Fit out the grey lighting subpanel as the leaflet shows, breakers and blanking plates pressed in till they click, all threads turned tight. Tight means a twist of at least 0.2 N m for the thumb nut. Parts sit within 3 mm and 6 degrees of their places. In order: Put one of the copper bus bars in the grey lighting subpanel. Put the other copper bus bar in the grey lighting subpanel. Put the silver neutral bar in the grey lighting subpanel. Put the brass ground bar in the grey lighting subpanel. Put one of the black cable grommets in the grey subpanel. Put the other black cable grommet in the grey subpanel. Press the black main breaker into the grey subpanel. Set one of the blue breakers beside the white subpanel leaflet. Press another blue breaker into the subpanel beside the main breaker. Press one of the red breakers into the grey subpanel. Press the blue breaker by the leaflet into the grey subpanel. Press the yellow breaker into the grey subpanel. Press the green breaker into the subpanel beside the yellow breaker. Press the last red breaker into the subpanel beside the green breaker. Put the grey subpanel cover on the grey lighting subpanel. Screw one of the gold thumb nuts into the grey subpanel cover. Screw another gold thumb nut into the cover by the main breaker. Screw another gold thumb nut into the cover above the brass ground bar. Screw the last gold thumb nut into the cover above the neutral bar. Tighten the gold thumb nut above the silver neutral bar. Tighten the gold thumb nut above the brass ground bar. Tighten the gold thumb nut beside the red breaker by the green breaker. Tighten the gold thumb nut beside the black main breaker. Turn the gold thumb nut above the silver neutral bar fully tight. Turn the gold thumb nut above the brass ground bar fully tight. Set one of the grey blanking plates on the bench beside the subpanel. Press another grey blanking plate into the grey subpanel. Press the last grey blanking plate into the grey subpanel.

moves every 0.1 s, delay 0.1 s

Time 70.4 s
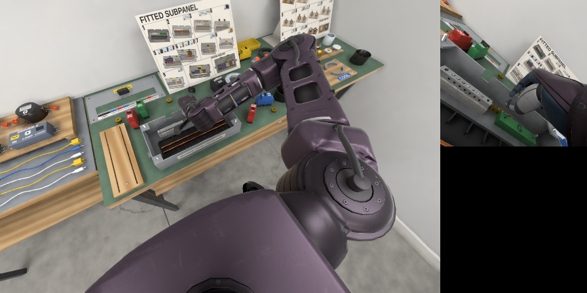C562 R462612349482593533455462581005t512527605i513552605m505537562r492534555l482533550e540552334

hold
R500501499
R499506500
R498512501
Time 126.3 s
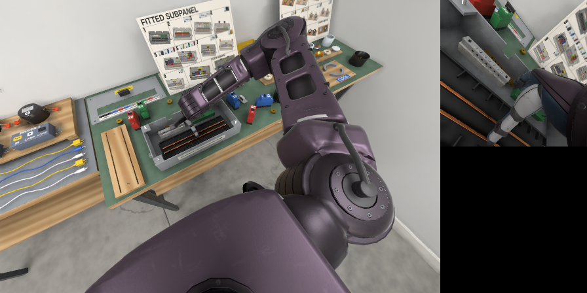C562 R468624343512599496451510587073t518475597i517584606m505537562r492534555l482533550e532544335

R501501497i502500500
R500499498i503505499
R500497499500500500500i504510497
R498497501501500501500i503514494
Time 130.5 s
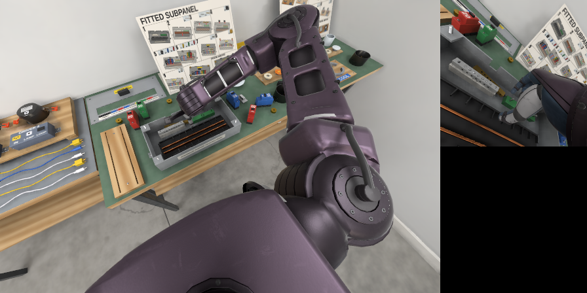C562 R465614344499600504459497591026t513508604i513556606m505537562r492534555l482533550e535541335

R496500502505504503500t500512500
R496500503506504503500t500511500
R496500504506504503500t500504499i501494498
R496500503506503503500t501516495i503482493m500500498r500500498l500500499
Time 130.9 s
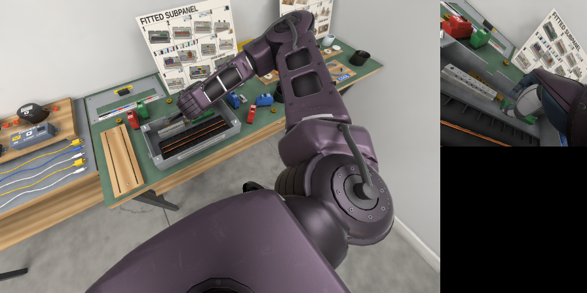C562 R464614346496599511464488593012t513521605i513553606m505537562r492534555l482533550e533543335

R496500503506504502500t500504499i500497499m500499500r500501500l501500500
R496500503506504502500t501514496i502490496m500500498r500500499l500500499e490503500
R496500503505503501500t502519493i503486493m500500497r500500498l500500498
R497500502504502501500t499496502i498509503m500500501r500500501l500500501
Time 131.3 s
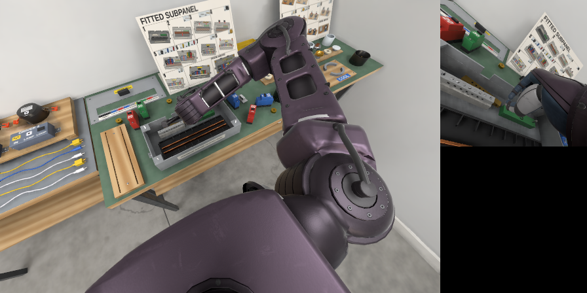C562 R462614348493598519469480593000t513531602i515542602m505536561r492534555l482533549e530544335

R499500501i498512504m500500502
Rm500500502r500500502
R499499499501500500500t500496501m500500501
hold
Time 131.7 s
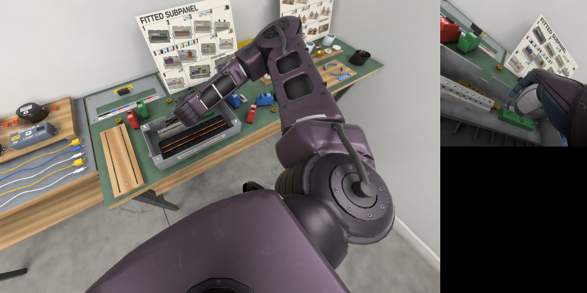C562 R462614349493597522471477593006t512526604i513552605m505537562r492534556l482533550e530544335

hold
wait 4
R500500499
R500505499
R499510500
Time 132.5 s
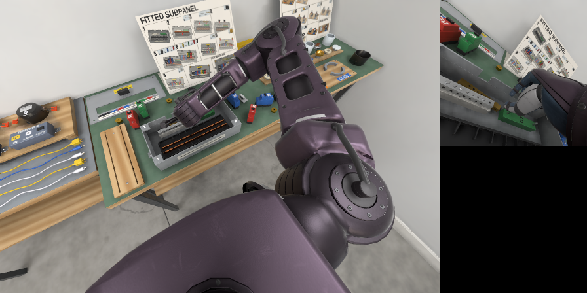C562 R462614349493597522471476593006t512526604i513553606m505536563r492534556l482533550e529545335

R498513501
R498513501
R499513500
R499511501
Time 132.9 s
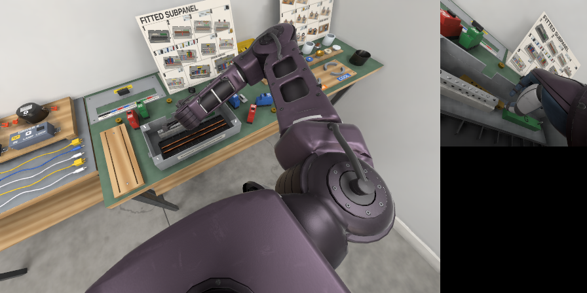C562 R462619349493597522471477593006t512526604i513553606m505536563r492534556l482533550e528549335

R499507500
hold
hold
hold
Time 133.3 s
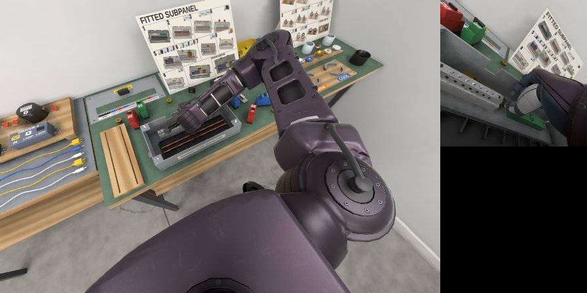C562 R461622350493597522471476593006t512526604i513553606m505536563r492534556l482533550e528550335

R500503499
R500507500e498501500
R499509500
R499508499
R499507499
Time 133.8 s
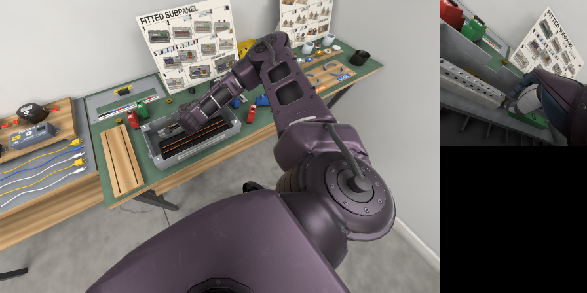C562 R461625350493597523471476593006t512526604i513552605m505536563r492534556l482533550e527552335

R499505500
R499503500
hold
Ri499502500
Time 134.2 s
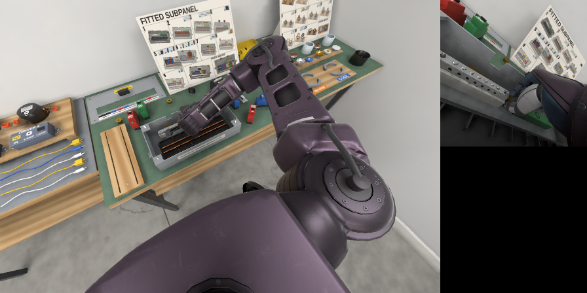C562 R461626350493597523471476593006t512526604i513552605m505536563r492534556l482533550e526553335

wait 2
R500501500t500504500i500496500
hold
Ri501495500
Rt501501500i501497499
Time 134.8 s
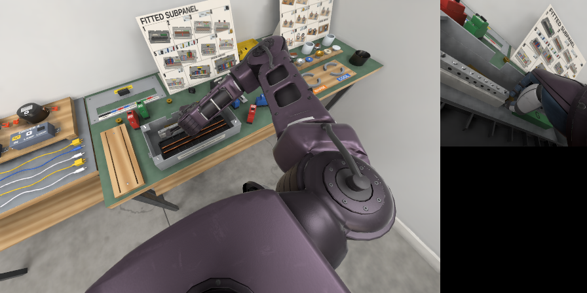C562 R461626350493597522471476593003t512528604i513550606m505536563r492534556l482533550e527553335

Rt501508497i502490496m500500498r500500498l500500499
Rt502514495i503484494m500500497l500500498
Rt502517494i503483493r500500497l501500498
Rm500500497l501500498
Ri501483493m500500497r500500498l501500498
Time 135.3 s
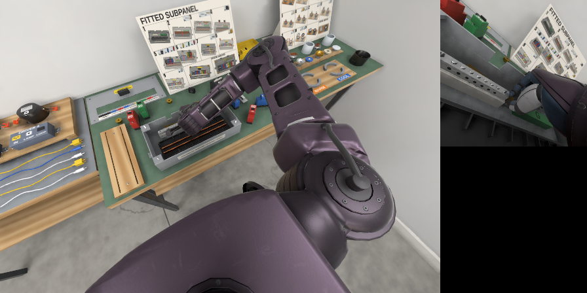C562 R461626350493597522471476593000t513530604i516549606m505536559r492534553l483533548e527553335

Ri500482492r500500498l500500498
Rm500500497r500500498l500500498
hold
Rt503515494m500500497r500500498l500500498
hold
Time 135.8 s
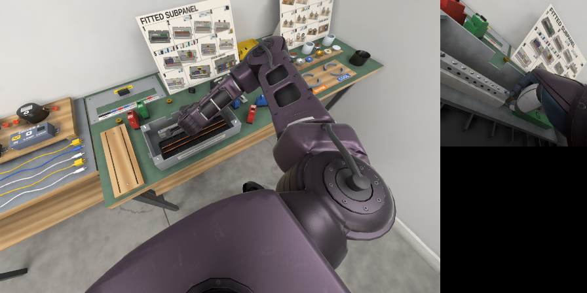C562 R461626350493597522471477593000t513530604i515549606m505537555r492534550l482533545e527553335

hold
R499498498501500499500m500501498r500501498l500501499
R499497498501500497500
R498495498502500495500
R498494498502500494500
